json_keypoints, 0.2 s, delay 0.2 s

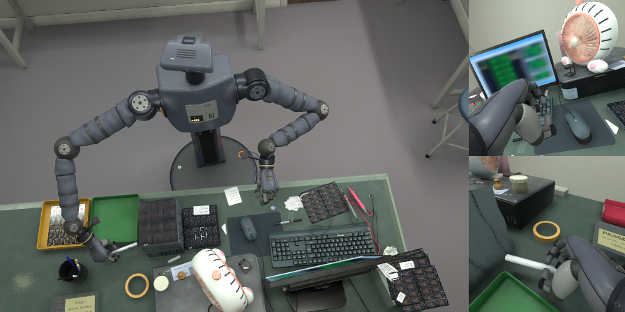R 517 -463 811, -5 53 -85, 99 10 1, 2, tips 18 33 107, 19 56 109, 7 45 63, -10 43 56, -22 41 51. L 463 158 927, 40 -35 -85, -92 -14 -37, 9, tips 18 -30 107, 18 -64 108, 7 -44 74, -10 -40 66, -21 -39 59. Base. Camera 1017 -13 2531, -43 6 -90, 20 98 -3
{"right": {"points": [522.3, -526.0, 912.3, 505.5, -463.7, 810.5, 527.6, -461.5, 810.7], "thumb": [17.7, 33.4, 106.9], "index": [19.3, 56.5, 108.6], "middle": [6.8, 44.7, 62.7], "ring": [-9.7, 43.3, 56.3], "little": [-21.8, 41.5, 51.2]}, "left": {"points": [414.9, 200.5, 1028.6, 449.5, 156.5, 921.5, 475.9, 160.5, 932.3], "thumb": [17.5, -30.2, 106.9], "index": [18.2, -64.0, 107.8], "middle": [6.5, -44.0, 74.0], "ring": [-9.9, -40.1, 65.9], "little": [-21.4, -38.9, 59.4]}, "base": [0.0, 0.0, 0.000]}

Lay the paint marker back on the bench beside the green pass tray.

{"right": {"points": [531.9, -526.8, 874.1, 516.3, -464.3, 772.3, 536.2, -462.3, 772.5], "thumb": [18.2, 40.4, 103.0], "index": [20.2, 49.4, 104.6], "middle": [6.8, 44.7, 62.6], "ring": [-9.8, 43.5, 56.1], "little": [-21.3, 41.7, 51.7]}, "left": {"points": [415.2, 200.6, 1028.5, 449.9, 156.6, 921.5, 476.0, 160.5, 932.1], "thumb": [17.8, -29.9, 106.6], "index": [18.2, -64.5, 107.8], "middle": [6.6, -44.0, 74.2], "ring": [-9.9, -40.1, 65.6], "little": [-21.0, -39.0, 59.0]}}
